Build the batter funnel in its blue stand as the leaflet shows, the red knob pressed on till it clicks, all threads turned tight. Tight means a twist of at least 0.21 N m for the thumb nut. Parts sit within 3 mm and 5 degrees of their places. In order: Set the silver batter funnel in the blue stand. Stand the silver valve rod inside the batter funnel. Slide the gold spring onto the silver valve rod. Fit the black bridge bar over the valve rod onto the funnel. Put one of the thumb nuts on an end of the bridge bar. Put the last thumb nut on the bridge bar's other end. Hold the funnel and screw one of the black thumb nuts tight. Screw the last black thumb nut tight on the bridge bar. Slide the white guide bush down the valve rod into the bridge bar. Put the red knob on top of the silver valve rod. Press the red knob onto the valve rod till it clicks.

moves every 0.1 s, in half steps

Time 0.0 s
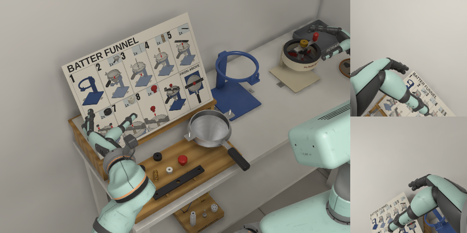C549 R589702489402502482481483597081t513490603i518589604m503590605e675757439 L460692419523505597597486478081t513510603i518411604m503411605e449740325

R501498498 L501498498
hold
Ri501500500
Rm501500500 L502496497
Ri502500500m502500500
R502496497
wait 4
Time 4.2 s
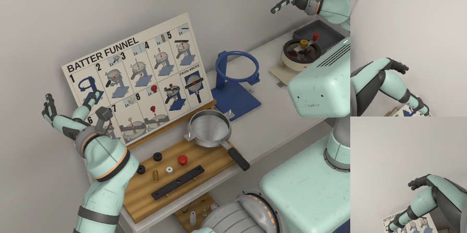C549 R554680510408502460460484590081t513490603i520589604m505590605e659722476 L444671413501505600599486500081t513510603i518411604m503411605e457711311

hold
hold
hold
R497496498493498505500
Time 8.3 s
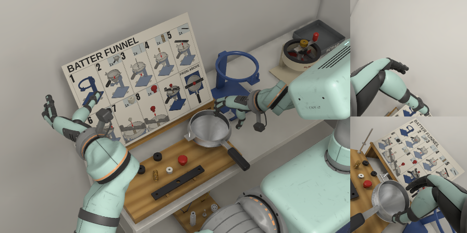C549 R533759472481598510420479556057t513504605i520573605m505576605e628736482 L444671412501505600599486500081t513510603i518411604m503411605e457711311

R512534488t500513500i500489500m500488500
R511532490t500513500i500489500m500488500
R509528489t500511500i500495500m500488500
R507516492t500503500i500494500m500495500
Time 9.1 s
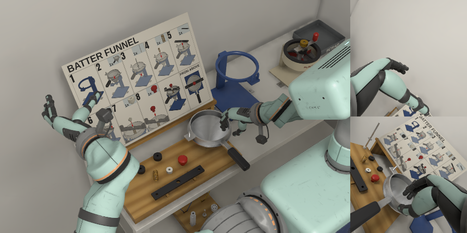C549 R535767470482598510420479556019t513524604i520555605m505556605e631740478 L444671412501505600599486500081t513510603i518411604m503411605e457711311

Rt500498500i500501500m500501500
R503496499t500499500
R504494500
hold
hold
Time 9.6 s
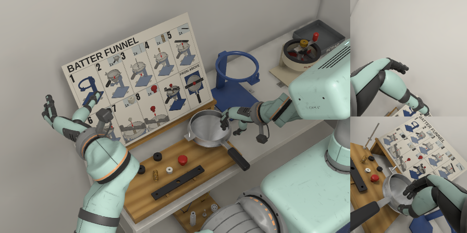C549 R535767470481598510420479556022t513522604i520556605m505557605e631740478 L444671412501505600599486500081t513510603i518411604m503411605e457711311

R500510500
R499522502498500499500
R499526502
R496526502
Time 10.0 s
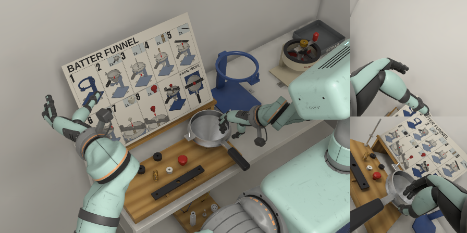C549 R534772470482598509419480556022t513522604i520556605m505557605e632741477 L444671412501505600599486500081t513510603i518411604m503411605e457711311

R496522502e498502499
R499516502498500499500
R502508501
hold
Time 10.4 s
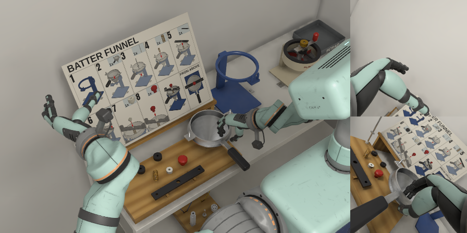C549 R533776471483598509419481556022t513522604i520556605m505557605e631742477 L444671412501505600599486500081t513510603i518411604m503411605e457711311

hold
Rt500502500i500498500m500498500
Rt500504500i500496500m500496500
Rm500496500
Rt500503500i500496500m500496500
Rt500503500i500496500m500496500
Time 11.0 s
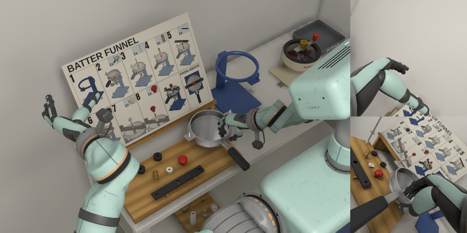C549 R533775471483598509419481556014t513526604i520552605m505553605e631742477 L444671412501505600599486500081t513510603i518411604m503411605e457711311

Ri500496500m500496500
Rt500503500i500495500m500495500
Rt500503500i500495500m500495500
Rt500503500i500495500m500495500
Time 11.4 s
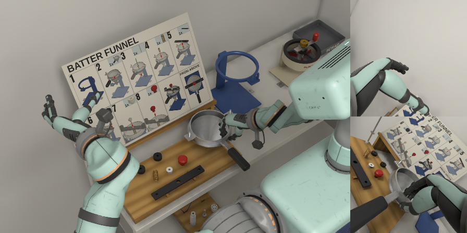C549 R533775471483598509419481556006t513529604i520548606m505548605e631742477 L444671412501505600599486500081t513510603i518411604m503411605e457711311

Rt500503501i500501500m500495500
Rt500503501m500500499
Rt500504500m500501499
Rt500506500i500501500
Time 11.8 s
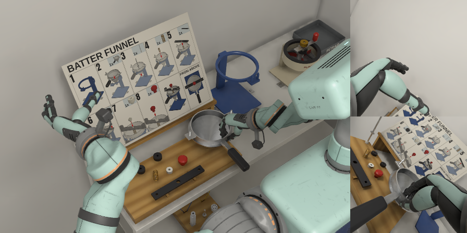C549 R533775471483598509419481556003t513532605i520548606m505547605e631742477 L444671412501505600599486500081t513510603i518411604m503411605e457711311

Rt501513495i499492498m499492497
Rt504529484i497483493m499483492
Rt507540469i495476487m498476485
Rt507540468m498477484
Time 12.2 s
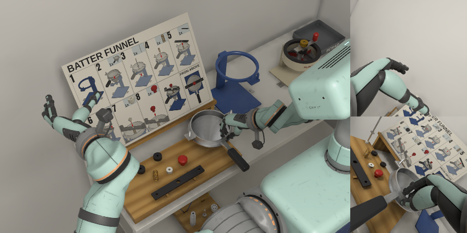C549 R533776471483598509419481556000t514536604i523545605m504545605e631742477 L444671412501505600599486500081t513510603i518411604m503411605e457711311

Ri492479488
R504494498502500504500t507538469i494478487
R504492498502500508500t507538470
R504492500504500509500
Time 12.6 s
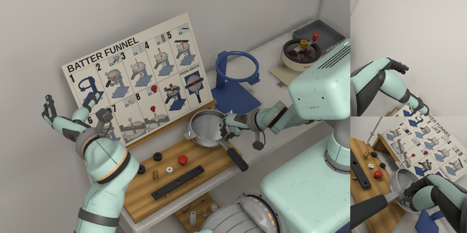C549 R533775471480597510420478556000t513537603i520546605m506545605e632742476 L444671412501505600599486500081t513510603i518411604m503411605e457711311

R504492500504500509500
R505492499502500508500
R504492498502500508500
R504492498504500509500
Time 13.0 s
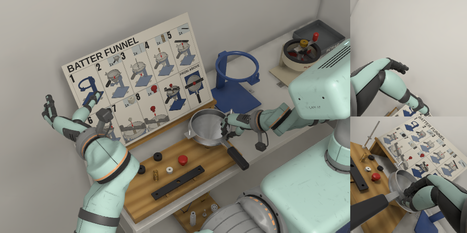C549 R533774471474596512421472555000t513537603i520546605m506545605e635743475 L444671412501505600599486500081t513510603i518411604m503411605e457711311

R504488498504500509500
R504480500502500508500
R504470500502500508500
R506452501502500508500
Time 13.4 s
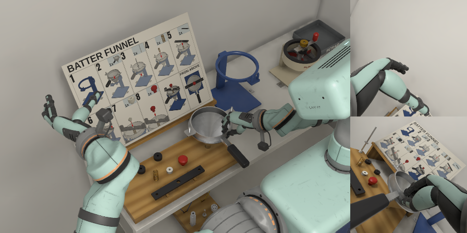C549 R534771471468594514423466554000t513537603i520546605m506545605e637743474 L444671412501505600599486500081t513510603i518411604m503411605e457711311

R509440508502500508500
R514434524e513458526
R519430539e518438536
R525424552500498500500t507537472m497477484
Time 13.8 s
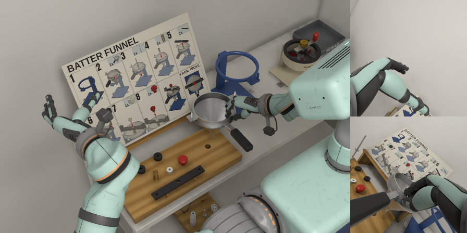C549 R536757476465593515424463554000t513537603i520546605m506545605e640734480 L444671412501505600599486500081t513510603i518411604m503411605e457711311

R528420558499498497500
R529418561
R529418561498500499500
R530420564499498497500
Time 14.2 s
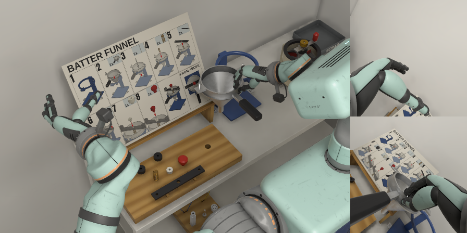C549 R542741490467593513423465553000t514537603i520546605m506545605e648715485 L444671412501505600599486500081t513510603i518411604m503411605e457711311

R531426569
R534438576500500500500m497476483
R538452582
R541468589
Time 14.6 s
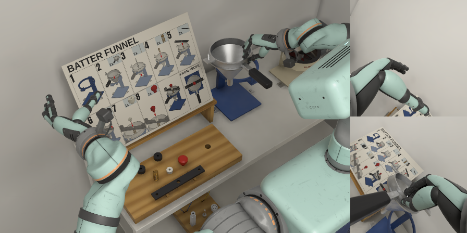C549 R549728507468594512422467553000t514537603i520546605m506545605e655699484 L444671412501505600599486500081t513510603i518411604m503411605e457711311

R541482591
R538504585
R535528574
R525552549
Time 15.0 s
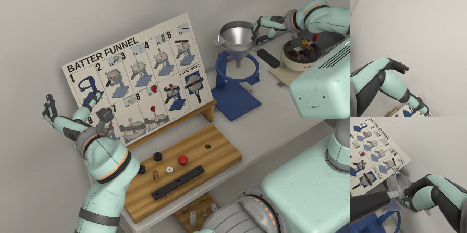C549 R557729526468594512422467553000t514537603i520546605m506545605e659697482 L444671412501505600599486500081t513510603i518411604m503411605e457711311

R512570523t506536472m497476482
R506576506
R504572498
R500554496
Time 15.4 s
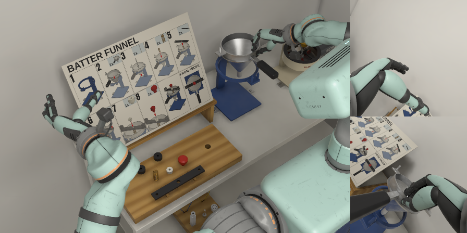C549 R559746530468594512422467553000t514537603i520546605m505545605e658706482 L444671412501505600599486500081t513510603i518411604m503411605e457711311

R500532496t505536473
R502514497
hold
hold
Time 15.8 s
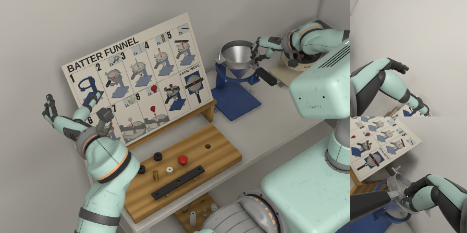C549 R559752529468594513422466553000t514537603i520546605m505545605e658709481 L444671412501505600599486500081t513510603i518411604m503411605e457711311

hold
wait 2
R499494497
Rt505536474i494476486m497476481
R500494496
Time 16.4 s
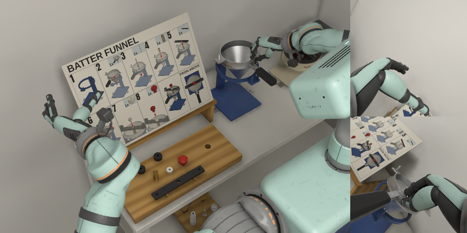C549 R559751529468594513422466553000t514537603i520546605m505545605e657709482 L444671412501505600599486500081t513510603i518411604m503411605e457711311

hold
hold
R502500497502496504500
R504506498507492509500
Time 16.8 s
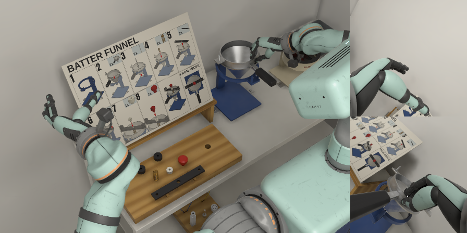C549 R558752529467594513422465552000t514537603i520546605m505545605e658709481 L444671412501505600599486500081t513510603i518411604m503411605e457711311

R504508498508492510500
R502510497507492509500
R502514497505494507500
R503514499504496505500
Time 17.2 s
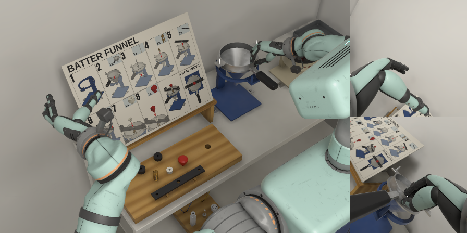C549 R559755529460591515421458546000t514537603i520546605m505545605e659711480 L444671412501505600599486500081t513510603i518411604m503411605e457711311

R501516498t505535475
R502518497
R502518497
R501516498
